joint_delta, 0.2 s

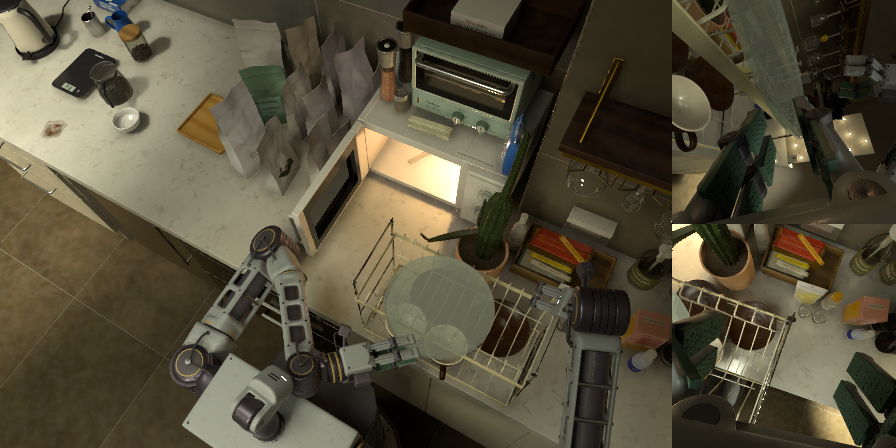R joints 156 61 -115 82 -66 107 -161, 509 -434 392, 34 9 -94, 7 -100 -7, 112. L joints 89 5 -62 139 30 -95 -18, 306 -182 290, 70 -69 -17, 12 -12 98, 30. Torso joints 158. Camera 28 -330 1460, 35 33 -87, 51 -85 -12

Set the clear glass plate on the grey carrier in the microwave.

L495511496485492519492500
